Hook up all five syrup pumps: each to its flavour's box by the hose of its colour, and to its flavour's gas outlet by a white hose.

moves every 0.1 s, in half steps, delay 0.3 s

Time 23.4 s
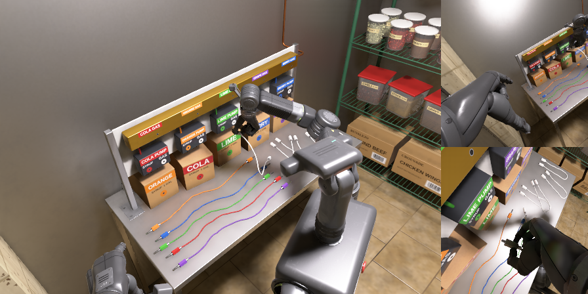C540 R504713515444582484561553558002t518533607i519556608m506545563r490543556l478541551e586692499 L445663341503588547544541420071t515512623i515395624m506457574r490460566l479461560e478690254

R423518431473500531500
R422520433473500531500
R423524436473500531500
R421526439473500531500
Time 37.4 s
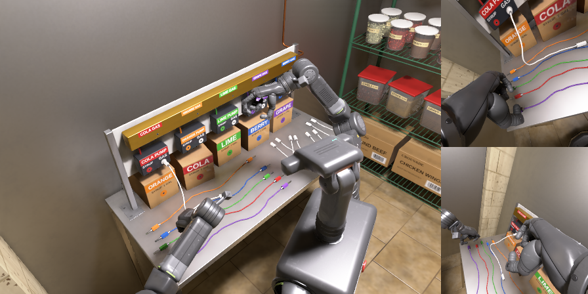C540 R521664477463587467407464510018t516524607i517570608m506543574r490540566l478539559e610691494 L466741421500600501576500435018t517476607i517430607m506457574r490460566l479461560e446708336

R499498497502498501500
hold
hold
hold
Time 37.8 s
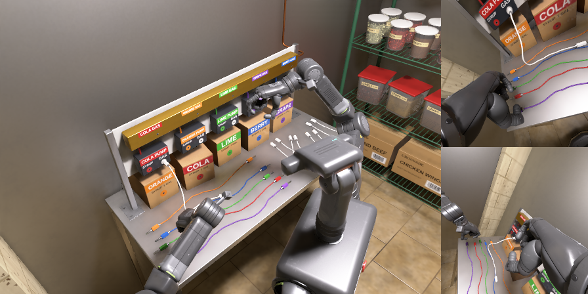C540 R524663476461588474409459499018t516524607i517570608m506543574r490540566l478539559e612691493 L466741421500600501576500435018t517476607i517430607m506457574r490460566l479461560e446708336

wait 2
R496496494 L499500497
L497500496500498500500
R498496495
L499498497
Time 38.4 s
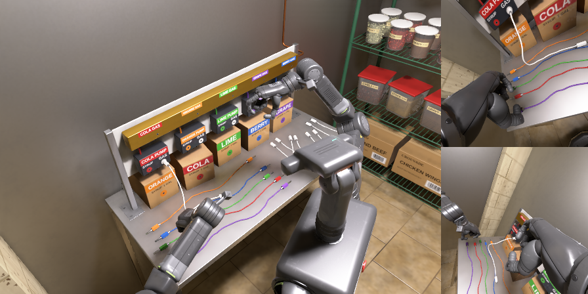C540 R523663476461588474409459499018t516524607i517570608m506543574r490540566l478539559e612691493 L466741421500600501576500435018t517476607i517430607m506457574r490460566l479461560e446708336

hold
hold
B501498497
B505491486
B512481470
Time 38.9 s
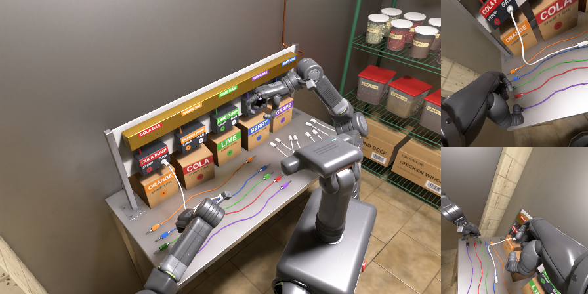C540 R523663476461588474409459499018t516524607i517570608m506543574r490540566l478539559e611691494 L465741421500600501577500436018t517476607i517430607m506457574r490460566l479461560e446708336

B518470454
R500504513 B522461442
B524456435
B524457435
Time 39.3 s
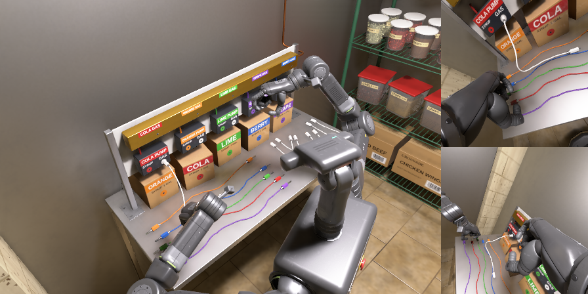C540 R530662482460588477409459504018t516524607i517570608m506543574r490540566l478539559e617691496 L469741431500600501573501431018t517476607i517430607m506457574r490460566l479461560e445708345

B521461440
B517467450
B512477466
B506489483
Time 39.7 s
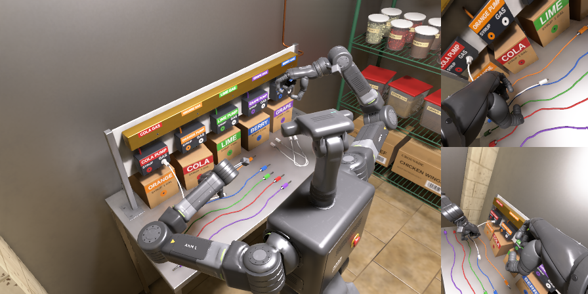C540 R554663509456588484411459522018t516524607i517570608m506543574r490540566l478539559e641691502 L484742471501600500558500419018t517476607i517430607m506457574r490460566l479461560e444708387

hold
hold
hold
hold
